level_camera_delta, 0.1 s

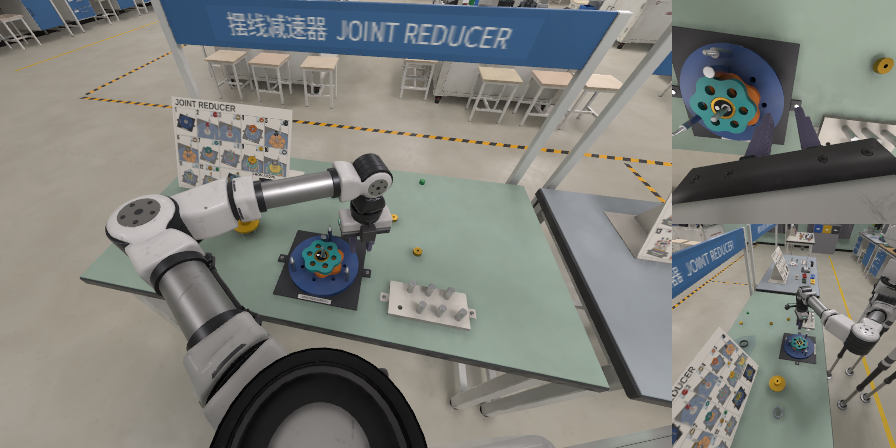R 63 524 385, -1 100 1, 99 1 15, 31. Base. Head -9 49. Camera 1421, 0 75 66, 100 0 0

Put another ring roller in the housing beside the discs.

R549505470500500500500
